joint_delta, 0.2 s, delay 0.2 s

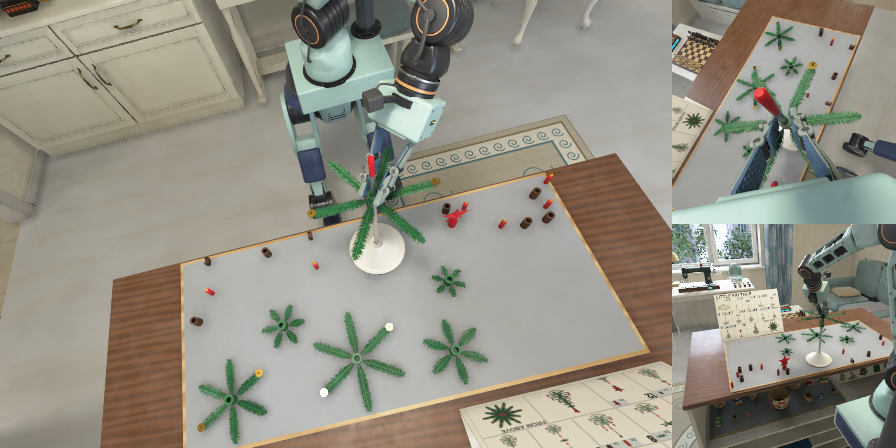R joints -39 10 -25 110 -36 54 88, 521 -8 296, 34 -46 -82, -80 -60 1, 21. Torso joints 336. Camera 842 -82 849, -44 -1 -90, 23 97 -13

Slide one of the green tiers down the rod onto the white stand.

R503590492577457358607480
